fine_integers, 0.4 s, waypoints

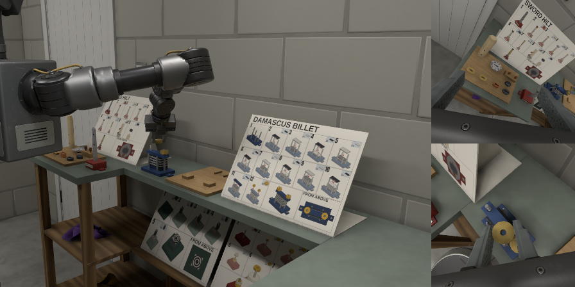R 562 -176 958, 41 45 -79, 75 -67 0, 30. L 351 426 1176, 73 -23 -64, 2 -93 36, 110. Base. Camera -618 -1226 1306, 81 54 -23, 56 -83 1
56227,-17620,95774,-25092,-11242,-8529,3033,35072,42614,117553,25773,2312,11112,11000,0,0,0

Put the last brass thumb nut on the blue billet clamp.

57492,-13872,96021,-22484,-14683,-7607,209,35115,42571,117523,25769,2311,11113,11000,-2,1,8
